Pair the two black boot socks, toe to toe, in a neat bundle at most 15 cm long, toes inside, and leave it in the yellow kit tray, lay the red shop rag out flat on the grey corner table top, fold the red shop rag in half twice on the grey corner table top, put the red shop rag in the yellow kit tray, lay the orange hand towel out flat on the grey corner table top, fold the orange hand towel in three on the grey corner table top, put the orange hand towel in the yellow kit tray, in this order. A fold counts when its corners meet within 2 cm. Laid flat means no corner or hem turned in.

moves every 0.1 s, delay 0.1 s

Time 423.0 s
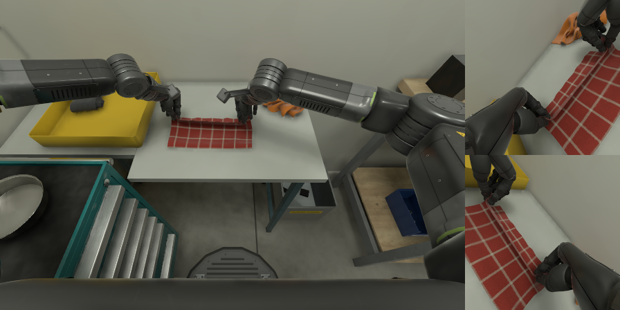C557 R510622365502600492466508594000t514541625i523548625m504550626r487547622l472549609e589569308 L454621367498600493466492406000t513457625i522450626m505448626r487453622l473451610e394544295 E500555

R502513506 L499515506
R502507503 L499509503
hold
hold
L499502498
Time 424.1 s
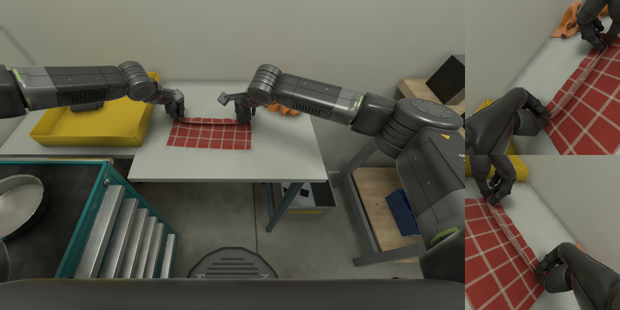C557 R511628369503600492466509594000t514541623i522554626m504555625r487557623l471558610e586572309 L454628371497600492466491407000t513458624i522445626m504443625r487442623l471443610e397548299 E500555

Ri499515500m500510500r501507499 Li499486499m500491499r501493499l501493499
R500499499t500494500i499508500m500502499r501505500l501504500 Lt500506500i499495500m500497500r500495499l501496499
Rt500499500
Li500501500m500501500r500498500
hold
hold
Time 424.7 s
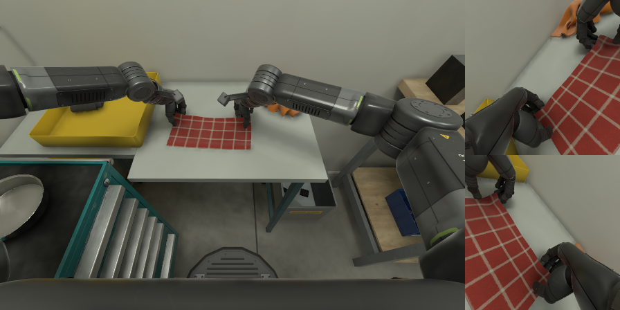C557 R511628369503600492466509594029t515525624i521569625m504569625r488569622l473571610e586572309 L454628371497600492466491407029t515475624i521432626m504432625r487431622l473429609e397548299 E500555

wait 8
R501498498 L501498498
hold
hold
L500498499
hold
R500499500
R501499502503500501500 L500499502503500499500
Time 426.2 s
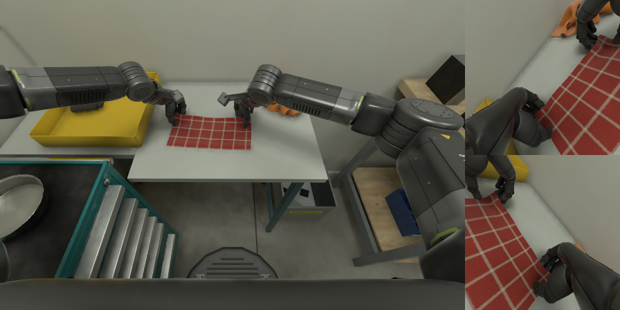C557 R511628369503600492466509594029t515525624i521569625m504569625r488569622l473571610e586572309 L454628371497600492466491407029t515475624i521432626m504432625r487431622l473429609e397548298 E500555

R502500504506500502500 L499499505506500498500
R504501509510500504500 L498500509510499496500
R505501514513500505500 L497500513513500495500
R506500519513500505500 L497501518513500495500e497510498
R505499521511500504500 L496499521511500496500
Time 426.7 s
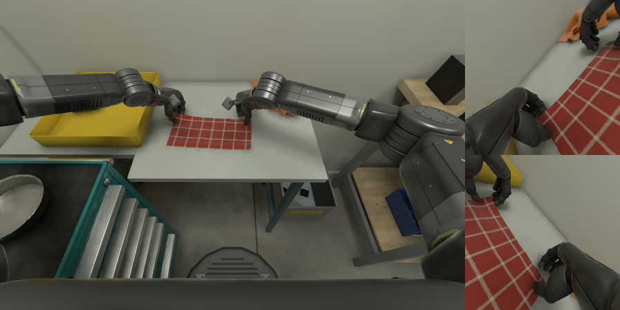C557 R512628374498600505466494594029t515525624i521569625m504569625r488569622l473571610e589574307 L453628376502600505466506406028t515475624i521432626m504432625r487431622l473429609e395551297 E500555

R505494522508500503500 L496495521508500497500
R505488518506500502500e500495501 L496488519506500498500
R504479510504499502500e503489502 L497480511504501499500
R505474501503498501500 L498473501503502499500
R505473488503494501500 L497473487503505499500
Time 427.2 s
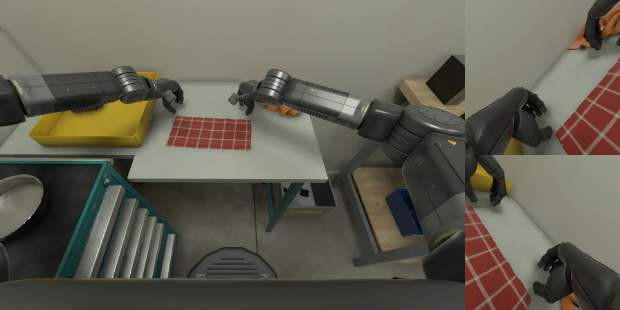C557 R513624382494599516466483592029t515525624i521569625m504569625r488569622l473571610e590574307 L451624384506599516465517408028t515475624i521432626m504432625r487431622l473429609e395551297 E500555

R505474477504491501500 L496475476503507499500
R505478470504490502500 L495479468503509499500
R505482470503490502500 L496482466503510498500
R505488477502492502500 L497488472503509498500
R503493485501495501500 L498492481502506499500e489493487
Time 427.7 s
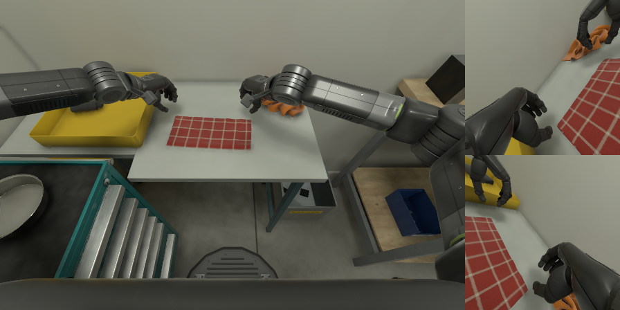C557 R515613372489597521454477585029t515525624i521569625m504569625r488569622l473571610e600570303 L449614373510597520455523414028t515475624i521432626m504432625r487431622l473429609e385547288 E500555

L500496490e496495494
hold
R501499499
hold
hold
